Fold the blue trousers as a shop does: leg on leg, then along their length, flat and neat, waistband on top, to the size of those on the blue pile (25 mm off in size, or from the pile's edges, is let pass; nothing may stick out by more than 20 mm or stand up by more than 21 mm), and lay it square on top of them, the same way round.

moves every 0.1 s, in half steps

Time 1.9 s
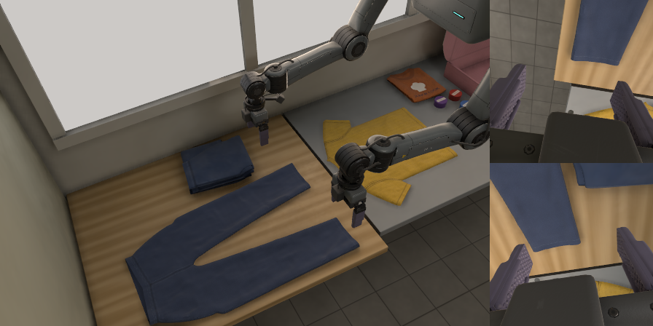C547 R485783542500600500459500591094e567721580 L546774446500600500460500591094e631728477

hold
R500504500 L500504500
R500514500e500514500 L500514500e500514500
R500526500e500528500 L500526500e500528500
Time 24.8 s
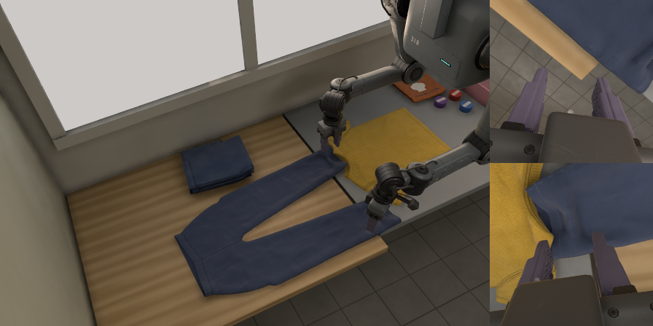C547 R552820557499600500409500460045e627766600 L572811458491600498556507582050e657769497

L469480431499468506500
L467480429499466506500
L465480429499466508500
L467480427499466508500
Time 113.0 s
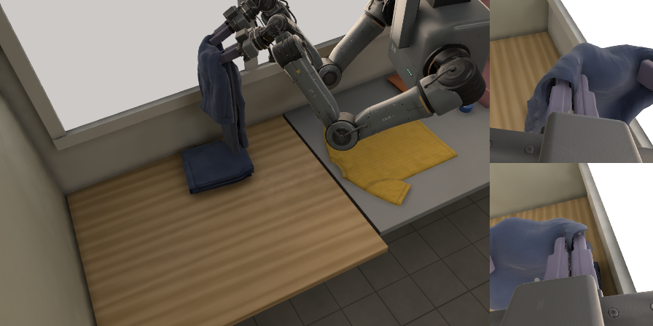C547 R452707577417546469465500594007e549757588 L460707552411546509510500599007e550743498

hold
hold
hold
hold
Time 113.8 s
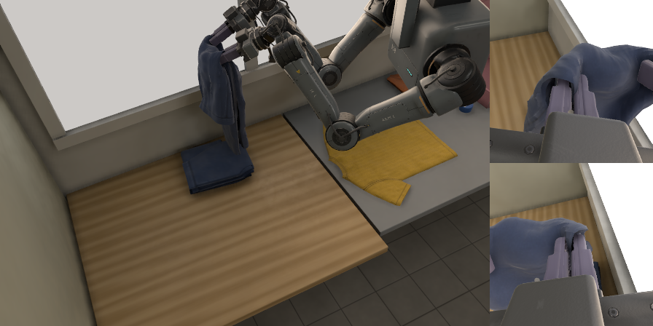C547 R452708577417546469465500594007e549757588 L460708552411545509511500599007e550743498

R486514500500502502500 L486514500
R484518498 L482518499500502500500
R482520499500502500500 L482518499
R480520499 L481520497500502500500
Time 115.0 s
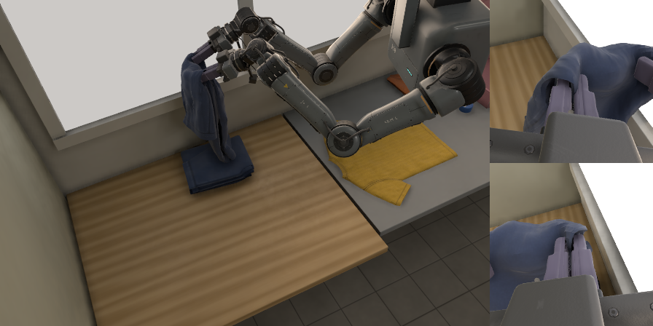C547 R435721573413542474471500596007e548760600 L443721549411543515516500599007e549740487

R469528493500504502500 L468526491501504504500
R468528489499504504500 L470528490501504504500
R468530491499504504500 L470530490501504504500
R468532491498504502500 L468532489501504504500
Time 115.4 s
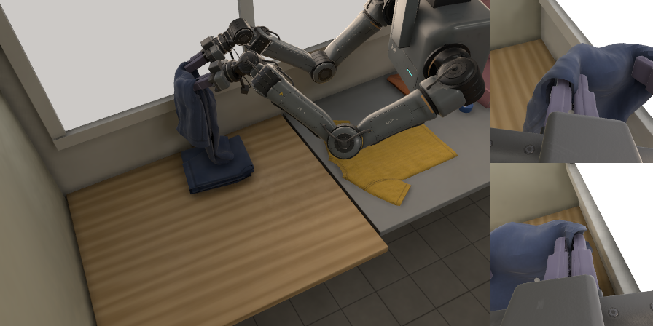C547 R428728571412541476474500597007e547760604 L436728547410540517519500598007e549740484

R468532491500504502500 L468532489500504502500
R468532491501504504500 L470532490500506502500
R470532490499504504500 L470532490501506504500
R470532490499504504500 L470534488501504504500
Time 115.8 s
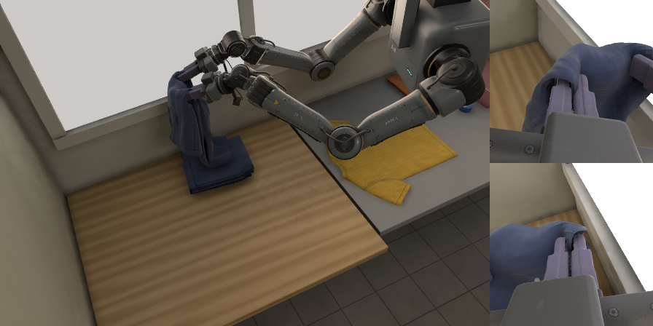C547 R421736569410538479477500597007e546759605 L429735544410538521523500597007e549740483

R470530490499504504500 L470532488501504504500
R470530490500504502500 L470530488
R470530488500504502500 L470530488500502502500
R470530488499504504500 L472530490500504502500
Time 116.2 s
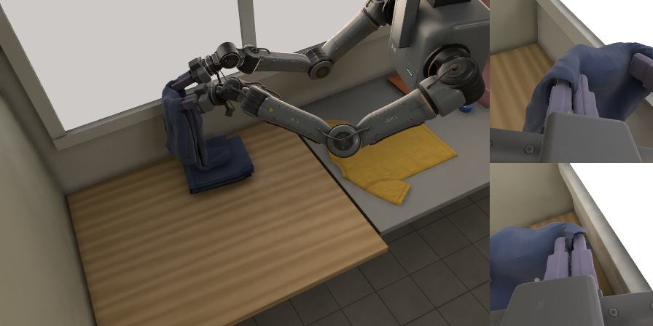C547 R414742566409536481480500598007e544757605 L422743542410537523525500597007e548739484

R472530490 L472528490501504504500
R474530492500504502500 L474528490
R476528491500504502500 L476528489500502502500
R478526491 L478528489500504502500
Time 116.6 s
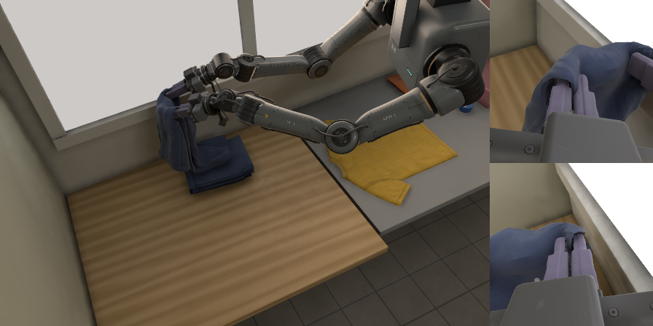C547 R409749564408535483482500598007e542754603 L416749540410535526527500596007e547737487

R478528491500502502500 L480528491500504502500
R481528493 L483526492500502502500
R485526494500502502500 L483526494500502502500
R487524496498504502500 L485524494500502502500
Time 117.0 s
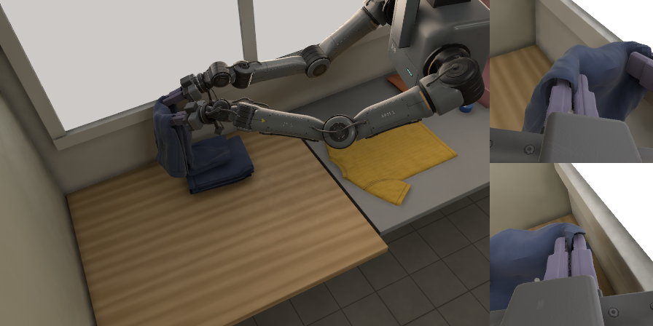C547 R405755563407533485484500599007e540752601 L412755538410534528529500596007e546735490

R487524496 L489524496
R489522494500502502500 L491522495500500502500
R491518495 L491518495
R496512499 L495510497
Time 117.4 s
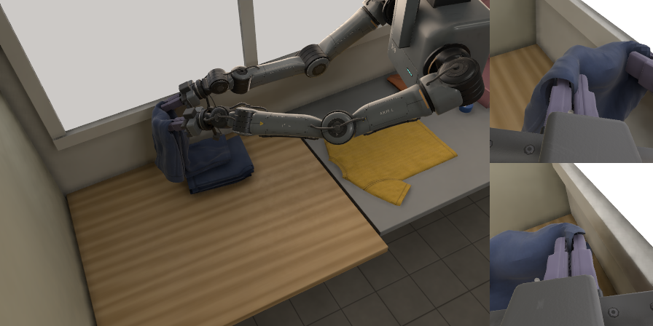C547 R403760562406532486485500599007e539750599 L410760537410533528530500596007e545734493

hold
hold
hold
hold
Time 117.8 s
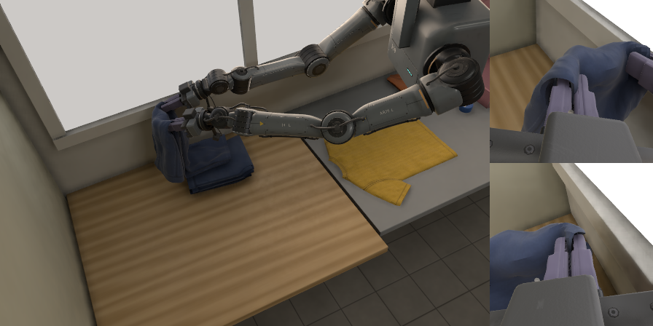C547 R403760562407532486485500599007e539749599 L410760537410533528530500596007e545734493

hold
R500500500 L500500500
R502506502 L502508502500502500500
R507514503 L507516503
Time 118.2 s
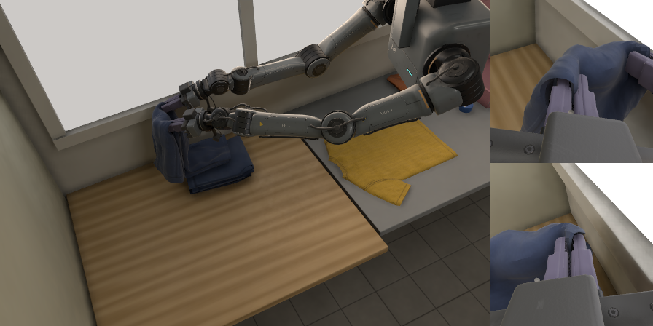C547 R403761562407533486485500599007e539750599 L411761537410533529530500595007e545734493

R511520504 L511520504
R513522506 L513522506
R513522506 L513524506500502502500
R515524506500502500500 L515524506
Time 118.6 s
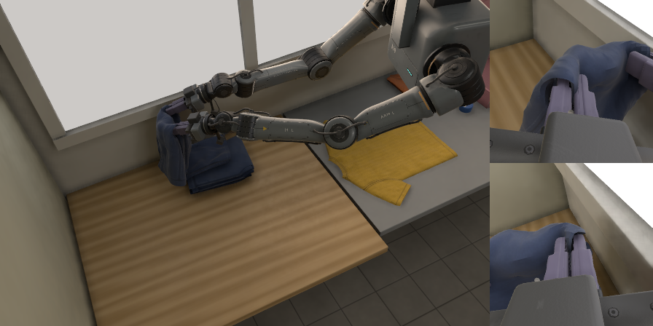C547 R406766563407533486485500599007e542754601 L413766539410532529531500595007e547738492

R517526508 L517526508500502500500
R517528508 L517526508
R520526509 L520526509
R522526509 L522526509e512522486
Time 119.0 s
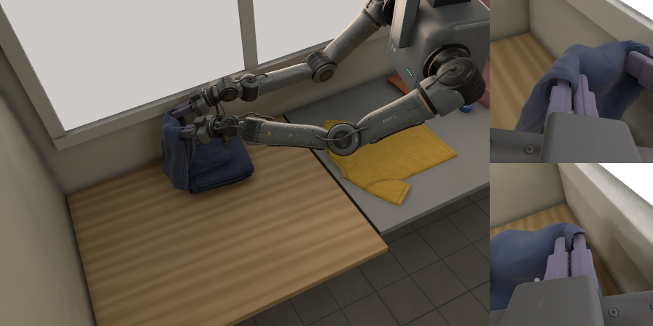C547 R410772565406533487486500599007e546759602 L418772540410532530532500595007e550744491

R524528511500498502500 L524528509
R526526510 L526528510500498500500
R528526510500498500500 L528528512
R530528510 L530526510500498500500
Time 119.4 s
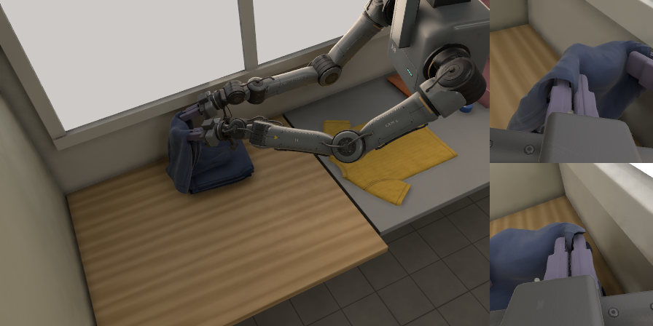C547 R416778567407532485484500599007e552765605 L424778543410532529531500595007e554749488

R530528510500496500500 L532526509500496500500
R532528511 L534528511
R532528513500496500500 L534528511500498500500
R534526511 L534528509500496502500
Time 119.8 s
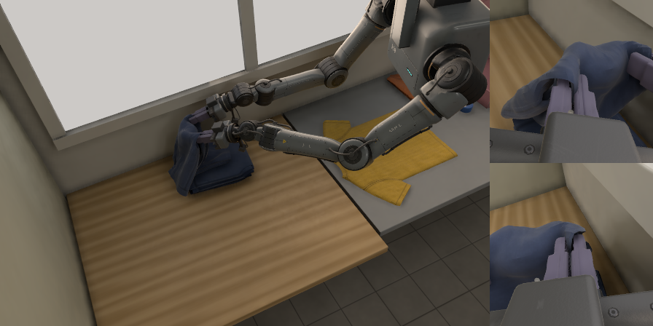C547 R423784569407532482481500598007e559771609 L431784545409532527528500596007e559756486

R534526511500498500500 L532528511500496502500
R534528511500496500500 L534528511500496500500
R532530511500494500500 L534526509500496500500
R532528511500494500500 L534528509500494500500
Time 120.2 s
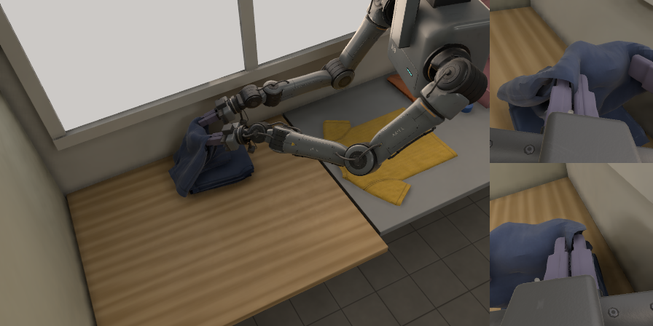C547 R431790572408533479478500598007e566776613 L438790547408532524525500597007e564762486

R534528511500494500500 L534530511500494500500
R534528509500494500500 L534528511500494500500e518518499
R534528509500496500500 L534526509500494500500
R532526509500496502500 L531526507500494500500
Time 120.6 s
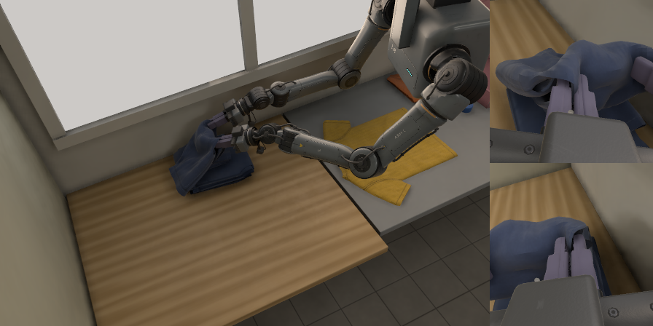C547 R438796574409532476475500597007e573780617 L446796549407532519520500598007e569766486

R532526509500494502500 L532526509500494500500
R532526509500494500500 L532526509500494500500
R532524509500494500500 L532524509500494500500
R530524510500494500500 L531524507
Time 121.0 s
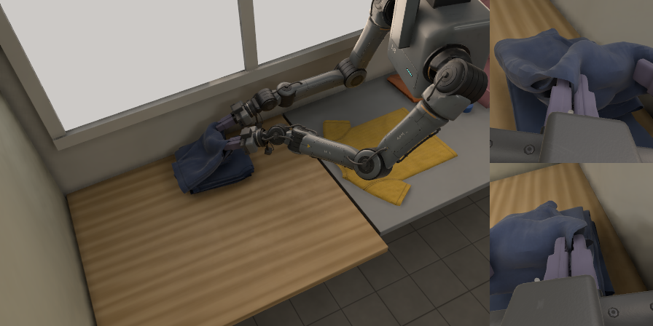C547 R445802576410532472470500595007e580783622 L453802551407532516516500599007e573770488

R530524510 L529524508500496500500
R527524508500496500500 L527526506498494500500
R526524508502494498500 L525522506500494500500
R526522508502494498500 L526522508500494498500
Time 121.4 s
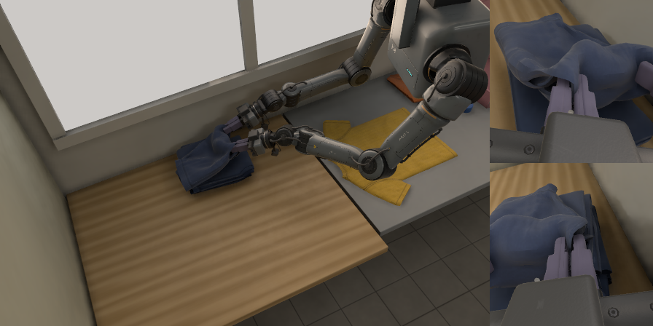C547 R451807578411533468466500594007e585784625 L459807553406533512513500599007e577773490

R523520507500494500500 L526520508500494498500
R523520507500496500500 L523520505500494498500
R521518505502496498500 L521518505
R521516505502496498500 L519516503500496500500
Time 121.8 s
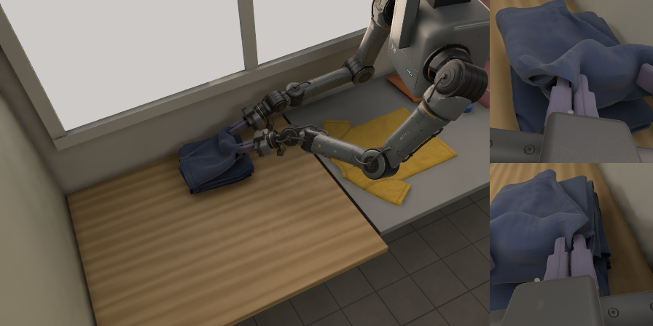C547 R456811579412534465463500593007e589785628 L464811554406534509509500600007e580775492

R517514506500496500500 L519516505500494500500e505502507
R515514504500496500500 L517514506e503502506
R509508503 L509506503500498498500
hold
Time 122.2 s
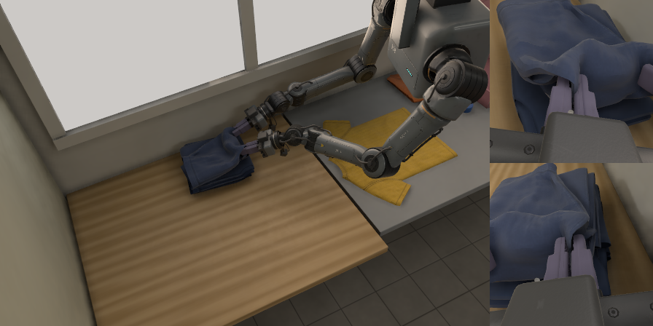C547 R459814580413534464461500592007e591785630 L467814555406534507507500600007e581775493

hold
R500500500
hold
R504504501500500498500 L504504499
R506508501501500496500 L506508501
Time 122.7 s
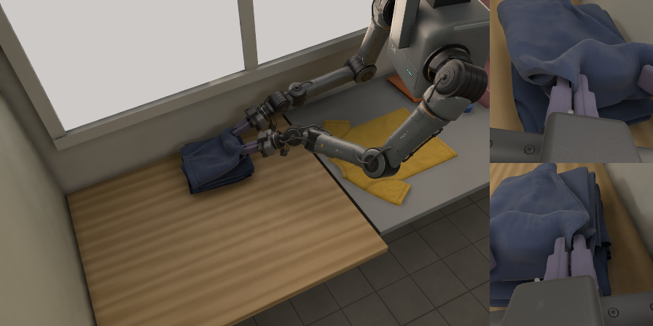C547 R459814580414535464461500592007e592785630 L467814555406534507507500600007e581775493

R506510501 L509510503500498498500
R506512501502502498500 L507510503499498496500
R507510503 L506510501
R508508501502500498500 L506508499500500498500
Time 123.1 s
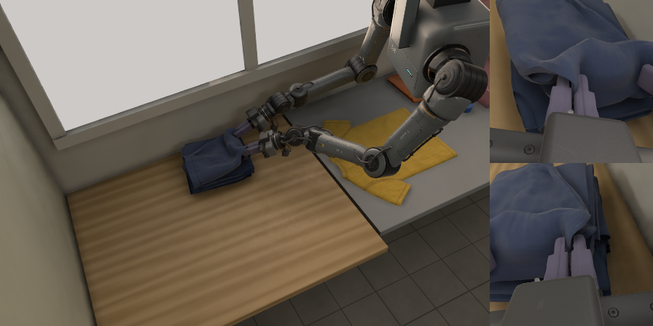C547 R461816580414536465462500593007e593785630 L468816556407536506506500600007e581776494

R506508501501500496500 L506508501500500498500
R504508501 L506506501499498496500
R504506501502500498500 L506506501
R504506501501500496500 L504504499
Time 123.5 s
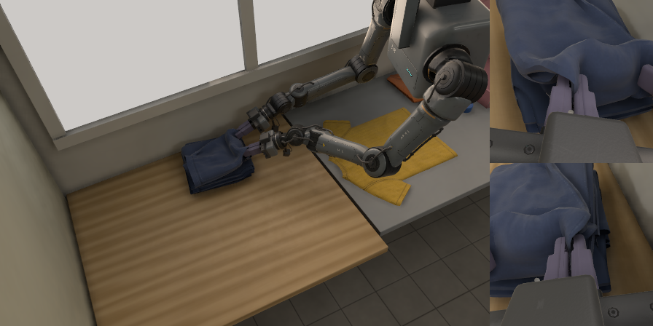C547 R462817580415539465462500592007e593785630 L469817556408538505506500600007e582776495

R504504501 L504504497500500498500
R503502504500502500504 L502504498500500498504
R501502504 L504502497
R501502504500502500512 L503502495500500500513
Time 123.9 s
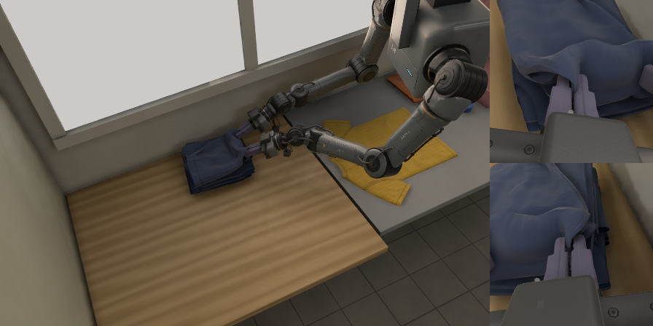C547 R462818581415539466463500593011e593785630 L470818555408538505506500600007e582776494

R499500506e499498506 L503502493
R499500506500502500510e499498506 L503500495500500500521
R499500508500504500500e501498504 L506498497
R499500508500504500509e502500502 L505498495500500500509
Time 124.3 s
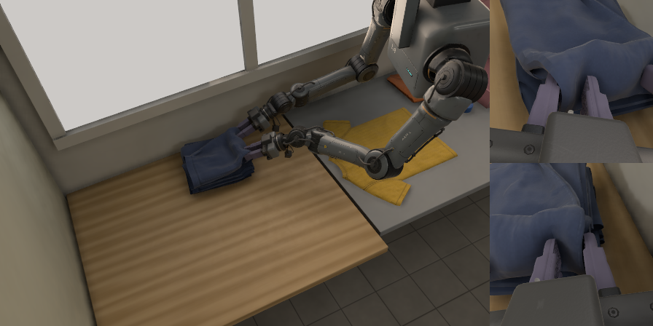C547 R462818582414539468465500594034e594785631 L471818554408538505506500600034e583777493

R499500510e502500502 L505500491
R499500510500502500508 L505500491500500500508
R499498510 L505500491
R501500508500502500500 L507500491
